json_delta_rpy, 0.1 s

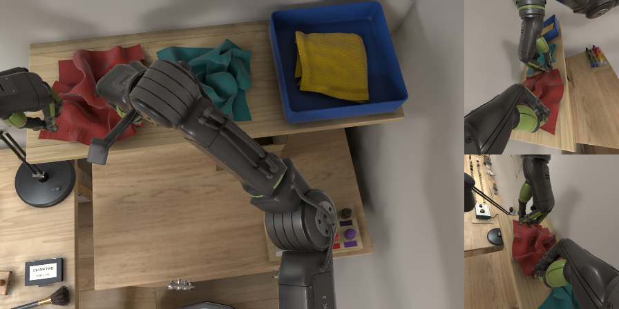R 586 -47 417, 1 0 -100, 81 59 0, 0, tips 14 37 125, 20 49 125, 6 49 126, -10 43 56, -22 42 51. L 603 90 416, 0 -1 -100, -37 93 -1, 0, tips 14 -42 124, 24 -48 125, 5 -50 125, -10 -41 62, -21 -39 56. Base. Camera 277 -144 1044, 31 -8 -95, -22 -98 1

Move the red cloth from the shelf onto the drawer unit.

{"left": {"position": {"x": 0.9, "y": -0.4, "z": -0.4}, "grip": 0.18, "thumb": {"thumb_x": -0.1, "thumb_y": 11.0, "thumb_z": 0.9}, "index": {"index_x": 0.5, "index_y": -8.6, "index_z": 0.5}, "middle": {"middle_x": -0.1, "middle_y": -8.2, "middle_z": 1.0}, "ring": {"ring_x": 0.0, "ring_y": 0.0, "ring_z": 1.2}, "little": {"little_x": -0.2, "little_y": 0.0, "little_z": 1.2}}}
